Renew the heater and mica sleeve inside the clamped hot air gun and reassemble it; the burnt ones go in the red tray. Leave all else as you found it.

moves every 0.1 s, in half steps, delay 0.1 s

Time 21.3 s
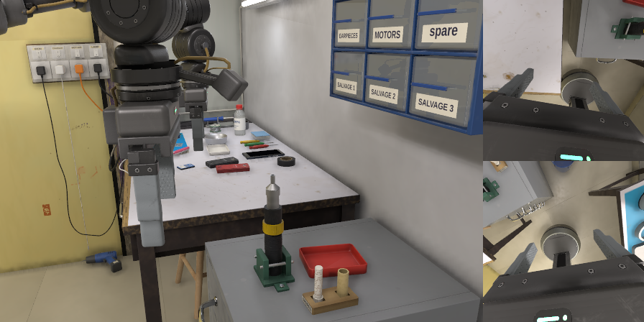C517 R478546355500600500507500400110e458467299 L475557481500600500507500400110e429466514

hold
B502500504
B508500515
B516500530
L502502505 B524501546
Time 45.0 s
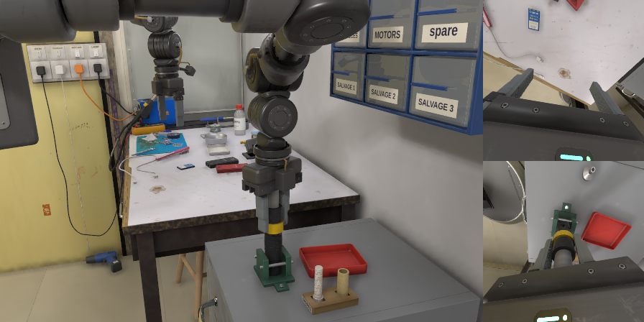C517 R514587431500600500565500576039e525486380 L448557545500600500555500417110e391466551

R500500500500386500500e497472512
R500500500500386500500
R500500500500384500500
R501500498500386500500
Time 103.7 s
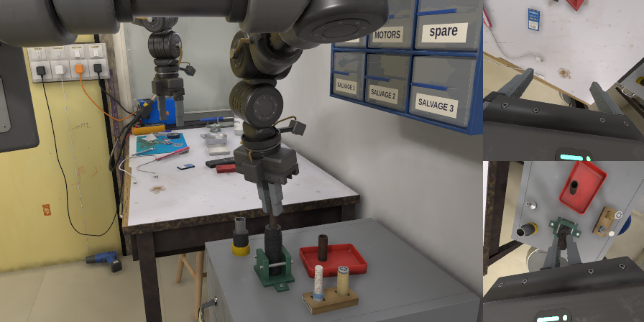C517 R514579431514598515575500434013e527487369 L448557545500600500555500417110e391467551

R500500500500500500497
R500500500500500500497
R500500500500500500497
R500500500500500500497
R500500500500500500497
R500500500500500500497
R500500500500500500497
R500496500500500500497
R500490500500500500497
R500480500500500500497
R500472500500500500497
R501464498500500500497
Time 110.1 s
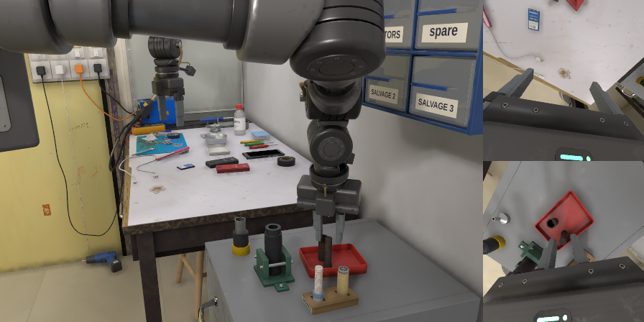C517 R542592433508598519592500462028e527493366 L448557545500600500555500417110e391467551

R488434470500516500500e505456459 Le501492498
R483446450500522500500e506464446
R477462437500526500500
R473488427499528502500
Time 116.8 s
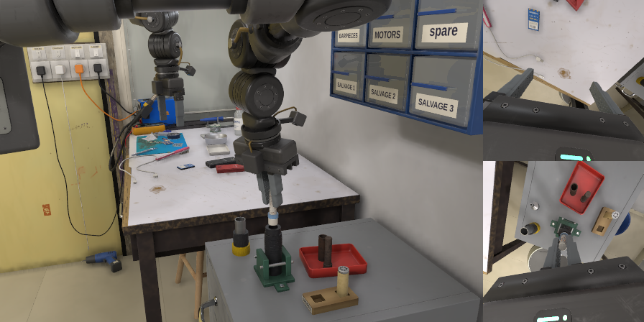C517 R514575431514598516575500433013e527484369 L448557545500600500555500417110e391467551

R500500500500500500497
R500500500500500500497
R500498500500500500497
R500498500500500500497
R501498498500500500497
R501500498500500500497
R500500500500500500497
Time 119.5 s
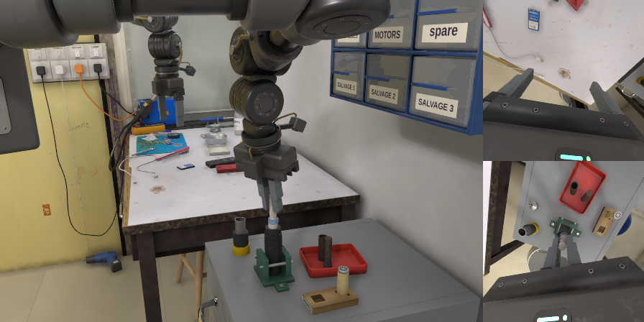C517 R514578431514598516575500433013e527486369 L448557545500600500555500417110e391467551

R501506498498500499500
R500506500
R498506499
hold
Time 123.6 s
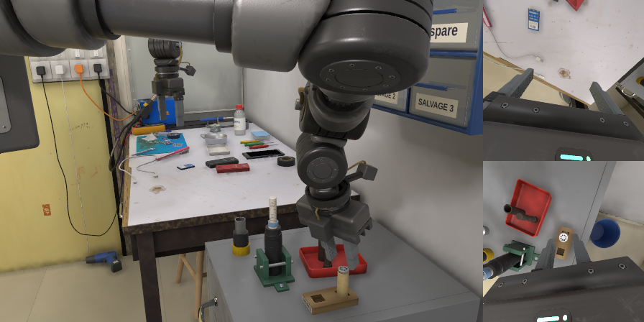C517 R543594409525594523569500427033e526497339 L448557545500600500555500417110e391467551

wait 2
R500504500
R500510500
R500522500
R500532500
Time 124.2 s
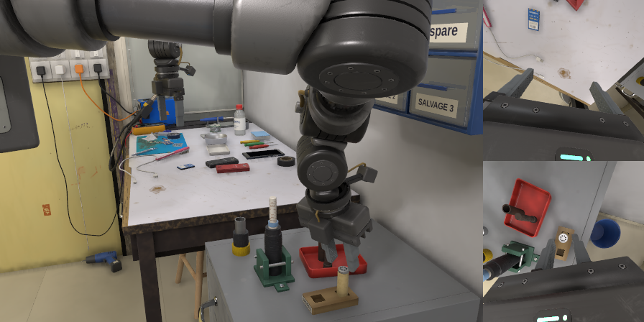C517 R543597409525594523569500427033e526498340 L448557545500600500555500417110e391467551

R499542502
R500546500
R500542500
R500534500
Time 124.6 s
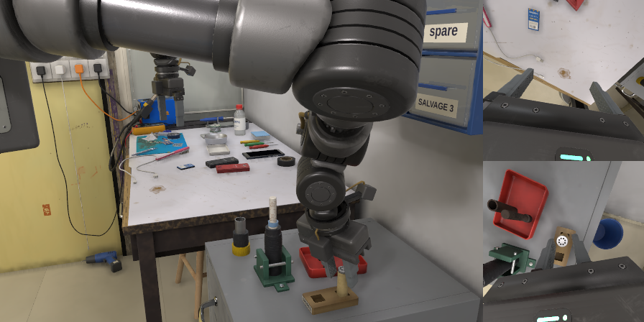C517 R543606409525594523569500427033e526504341 L448557545500600500555500417110e391467551

R500522500
R498514499
R500506500
hold
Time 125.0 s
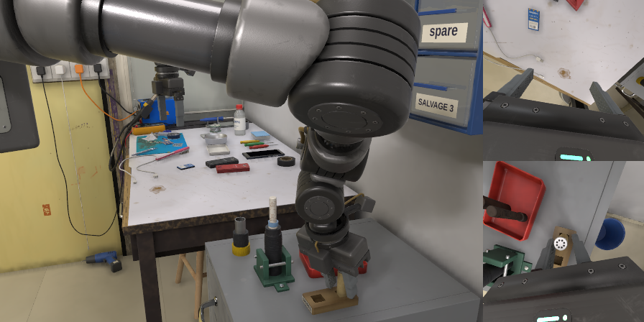C517 R543608409525594523569500427033e525506342 L448557545500600500555500417110e391467551

hold
R500500500500500500494
hold
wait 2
R498498499500500500494
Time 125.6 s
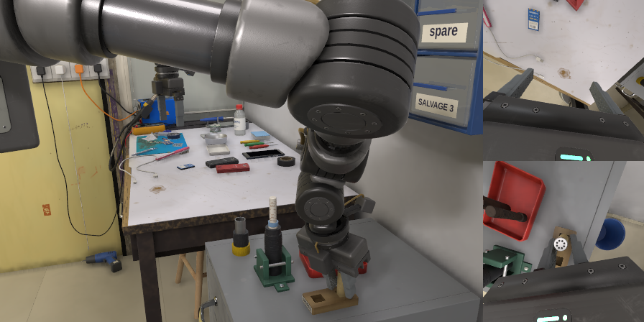C517 R543608409525594523569500427027e525506342 L448557545500600500555500417110e391467551

hold
R500500500501500498494
Re501496503
R501500498500500500494
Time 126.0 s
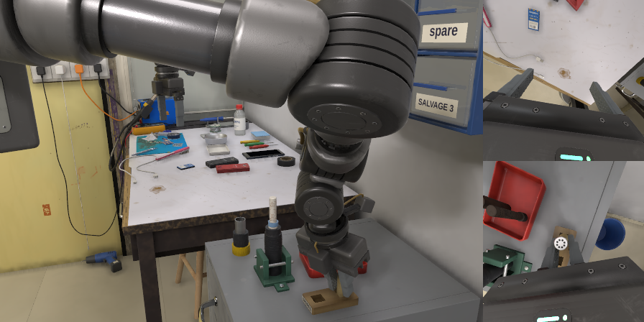C517 R543608409525594523569500427019e525506342 L448557545500600500555500417110e391467551

hold
R500500500500500500494
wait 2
R500496500
R500490500
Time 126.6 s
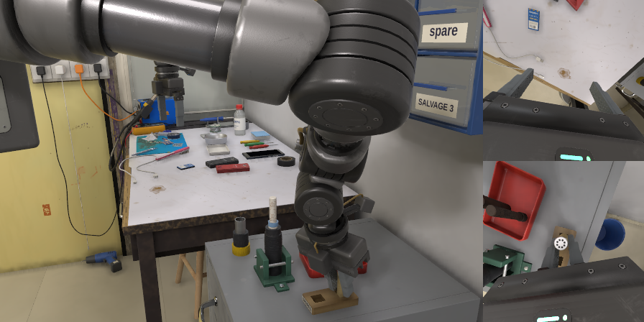C517 R543608409525594523569500427018e525506342 L448557545500600500555500417110e391467551

R500480500
R500472500
R500462500
R497452501
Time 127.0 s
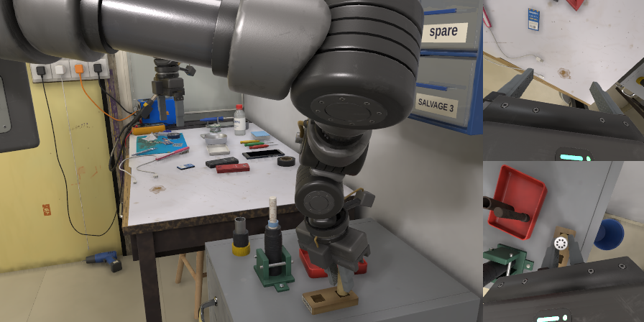C517 R543604409525594523569500427018e526503341 L448557545500600500555500417110e391467551

R493440506500498500500
R488432508499496502500e506454496
R479420515499492502500e507444505
R467414524500492500500
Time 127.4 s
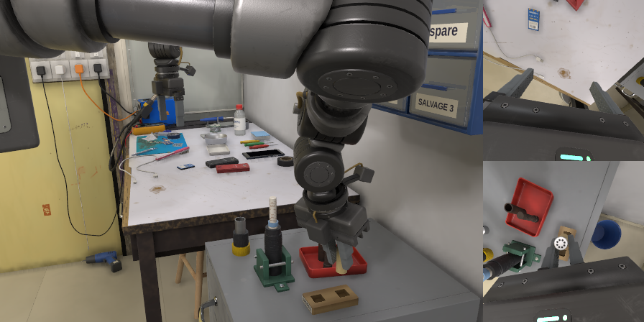C517 R541589411524594524571500429018e527494340 L448557545500600500555500417110e391467551

R455410534500490500500
R443412542500490500500
R433422549499490502500
R428434553499490502500
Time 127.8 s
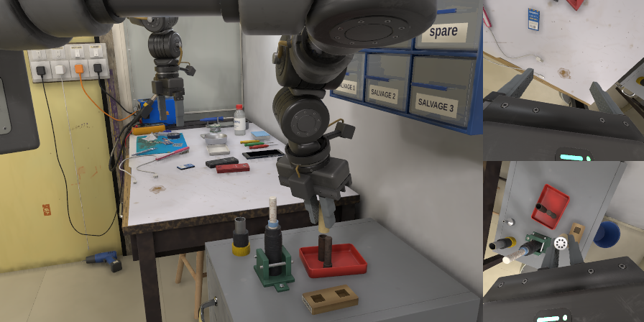C517 R532573417523594526575500434018e528484345 L448557545500600500555500417110e391467551

R430452552500490500500e502458567
R436468548500490500500e499468568
R447486537
R461500528499496502500
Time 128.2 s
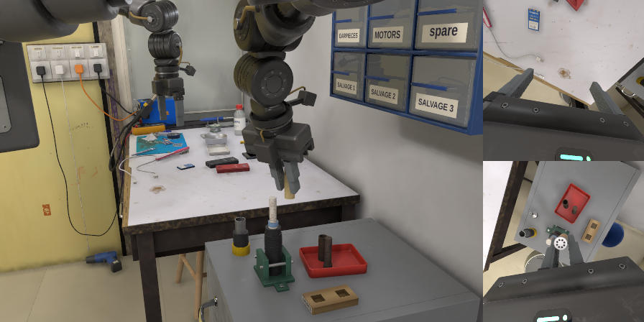C517 R518564427521594527579500439018e528478358 L448557545500600500555500417110e391467551

R479506515500496500500
R491508507
hold
R498502499
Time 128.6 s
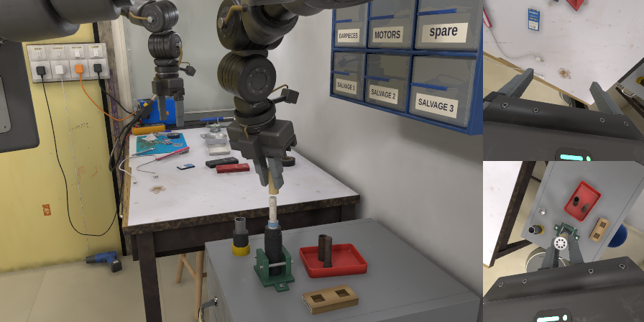C517 R514566430520594527580500440018e528479362 L448557545500600500555500417110e391467551

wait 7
R500500500
R500502500
R500506500
R498508499
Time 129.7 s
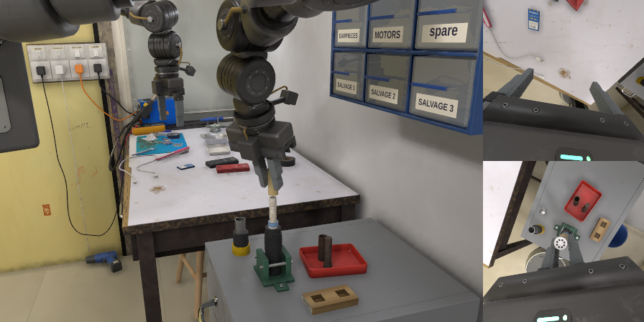C517 R514566430520594527580500440018e528479362 L448557545500600500555500417110e391467551

R498510499
R500508500
R500506500
R500504500
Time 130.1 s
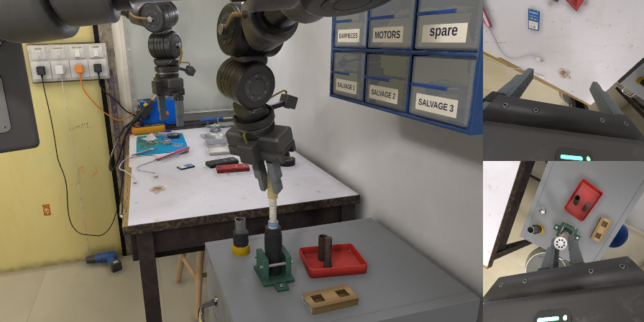C517 R514568430520594527580500440018e528480362 L448557545500600500555500417110e391467551

hold
hold
hold
R500504500
R501508498
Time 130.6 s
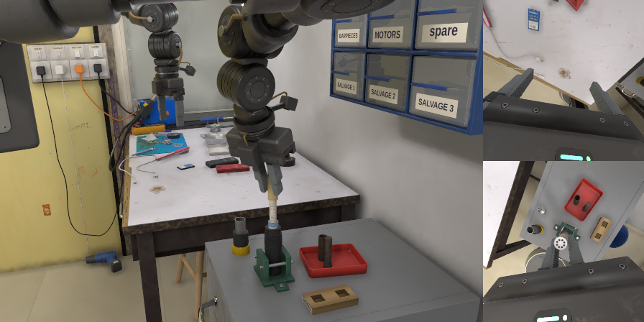C517 R514568430520594527580500440018e528481362 L448557545500600500555500417110e391467551

R501516498
R500522500
R500530500
R500534500
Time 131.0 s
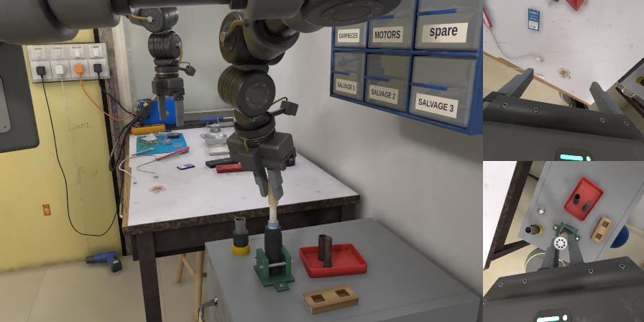C517 R514572430520594527580500440018e528484362 L448557545500600500555500417110e391467551

R500532500
R499526497
R500520500
R500514500
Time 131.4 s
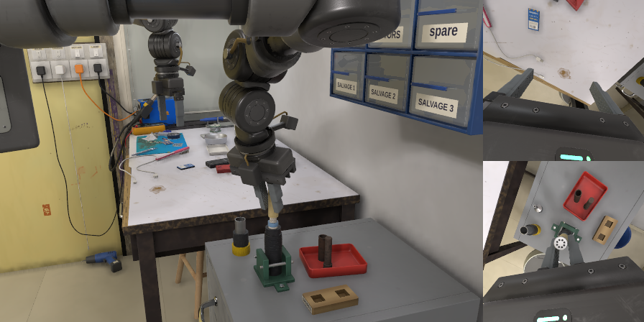C517 R514578430520594527580500440018e528489362 L448557545500600500555500417110e391467551

R500510500
hold
hold
hold
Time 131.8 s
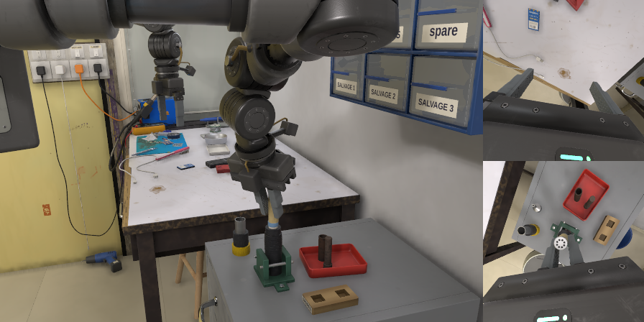C517 R514580430520594527580500440018e528490362 L448557545500600500555500417110e391467551

hold
R500500500500500500515
hold
hold
hold
